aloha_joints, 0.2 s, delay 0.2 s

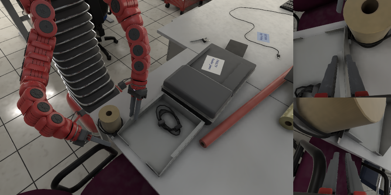R joints 0 11 22 12 80 -26 36, 669 -267 19, 51 51 -69, 72 19 67, 13. L joints -56 35 32 -13 29 -11 57, 663 -106 64, 27 -45 -85, -96 -4 -29, 19. Torso joints 670. Camera 981 -352 730, -42 43 -80, 69 72 2
[-0.980, 0.613, 0.557, -0.231, 0.500, -0.199, 0.995, 0.24, 0.003, 0.191, 0.382, 0.217, 1.396, -0.451, 0.628, 0.17, 0.670]

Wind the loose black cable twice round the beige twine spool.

[-0.982, 0.612, 0.557, -0.230, 0.504, -0.198, 0.991, 0.17, 0.009, 0.198, 0.384, 0.211, 1.392, -0.457, 0.613, 0.17, 0.670]
